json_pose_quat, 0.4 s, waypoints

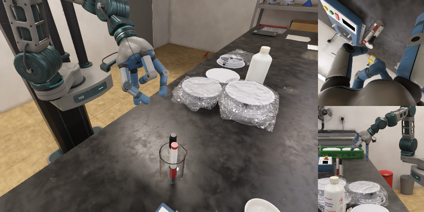R 623 -19 216, 69 -19 -69, 26 97 -1, 34, tips 0 -26 158, 126 0 136, 0 26 157, 23 0 98. Camera 879 -315 465, -50 63 -59, 78 62 -1
{"arm": {"position": [0.623, -0.019, 0.216], "rotation": [0.387, 0.119, 0.913, -0.055], "gripper": 0.034, "thumb": [0.000, -0.026, 0.158], "index": [0.126, 0.000, 0.136], "middle": [0.000, 0.026, 0.157], "ring": [0.023, 0.000, 0.098]}}

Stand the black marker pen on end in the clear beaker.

{"done": true}
